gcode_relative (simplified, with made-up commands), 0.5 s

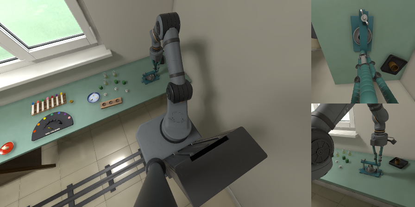R 601 -165 99, -1 1 -100, 74 67 0, 16. Base. Camera -4 141 800, 39 -19 -90, -44 -90 0

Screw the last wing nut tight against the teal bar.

G91 G1 X-0.4 Y0.0 Z-0.6 A-0.5 B0.0 C-35.2 S0.1
